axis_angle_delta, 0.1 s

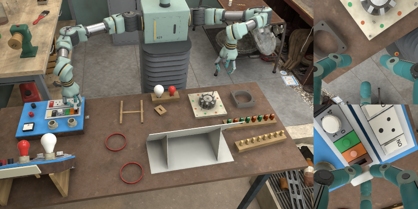R 454 -564 909, -1 1 -100, -51 86 1, 16, tips 0 -16 147, 13 8 146, -15 9 147. L 393 291 1005, -1 1 -100, -10 -100 -1, 50, tips 0 33 147, 29 -16 147, -28 -16 146. Base. Camera 1438 -265 1903, -67 11 -73, 15 99 1

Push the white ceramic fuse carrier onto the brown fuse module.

right position: 0.0 -0.7 -1.3; rotation: -0.92 -0.27 -0.30 0.4; gripper: 0.1; thumb: 0.0 1.2 -0.6; index: -1.1 -0.6 -0.6; middle: 1.4 -1.1 -0.9
left position: 0.0 0.0 0.0; rotation: -0.97 -0.23 -0.09 0.1; gripper: 4.9; thumb: 0.0 0.0 0.0; index: -0.1 0.0 0.0; middle: 0.0 0.0 0.1
base: 0.0 0.0 0.0
